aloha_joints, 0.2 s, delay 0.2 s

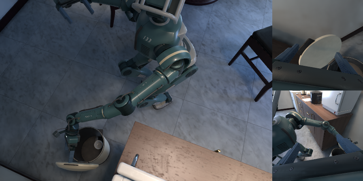R joints 89 36 -38 88 -43 91 -46, 386 -92 1061, -28 87 -40, 89 39 23, 110. L joints 82 17 -118 40 48 -62 -130, 717 360 606, 51 64 -58, 19 -74 -65, 110. Torso joints 122. Camera 425 610 1707, -17 -37 -91, -92 40 0
[1.435, 0.302, -2.065, 0.698, 0.835, -1.075, -2.277, 1.00, 1.560, 0.630, -0.656, 1.530, -0.747, 1.592, -0.805, 1.00, 0.122]

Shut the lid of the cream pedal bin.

[1.379, 0.334, -2.067, 0.585, 0.811, -0.865, -2.415, 1.00, 1.560, 0.631, -0.656, 1.530, -0.746, 1.592, -0.805, 1.00, 0.122]
